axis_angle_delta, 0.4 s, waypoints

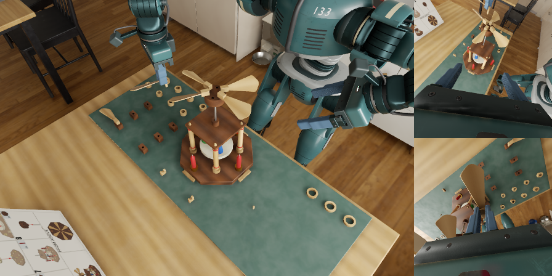R 543 -127 294, 1 0 -100, -32 -95 0, 11. L 403 232 337, 24 -75 -62, -95 -31 1, 90. Base. Camera 864 421 833, -39 -46 -79, -72 69 -5

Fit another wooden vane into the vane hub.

right position: -1.6 8.4 4.6; rotation: -0.01 -0.01 1.00 27.0; gripper: 0.0
left position: 0.0 0.0 0.0
